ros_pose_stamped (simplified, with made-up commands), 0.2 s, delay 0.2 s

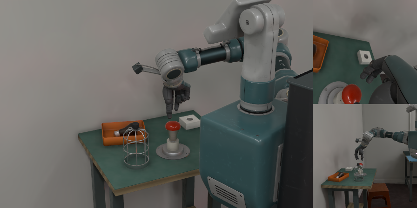R 514 -194 152, 0 0 -100, 55 -83 0, 46, tips 15 17 124, 24 78 126, 6 78 125, -10 40 66, -21 39 60. Camera -570 863 862, 67 -61 -41, -68 -73 -1
pose: {position: {x: 0.5137, y: -0.1940, z: 0.1525}, orientation: {x: -0.957, y: -0.289, z: -0.002, w: 0.001}}
gripper: {position: 0.0457}
thumb: {thumb_x: 0.0149, thumb_y: 0.0169, thumb_z: 0.1243}
index: {index_x: 0.0239, index_y: 0.0776, index_z: 0.1257}
middle: {middle_x: 0.0062, middle_y: 0.0777, middle_z: 0.1252}
ring: {ring_x: -0.0099, ring_y: 0.0402, ring_z: 0.0658}
little: {little_x: -0.0210, little_y: 0.0387, little_z: 0.0596}

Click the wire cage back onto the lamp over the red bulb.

pose: {position: {x: 0.5313, y: -0.1093, z: 0.1803}, orientation: {x: -0.945, y: -0.328, z: 0.001, w: 0.001}}
gripper: {position: 0.0431}
thumb: {thumb_x: 0.0148, thumb_y: 0.0181, thumb_z: 0.1248}
index: {index_x: 0.0240, index_y: 0.0760, index_z: 0.1257}
middle: {middle_x: 0.0062, middle_y: 0.0761, middle_z: 0.1252}
ring: {ring_x: -0.0100, ring_y: 0.0405, ring_z: 0.0653}
little: {little_x: -0.0207, little_y: 0.0387, little_z: 0.0598}
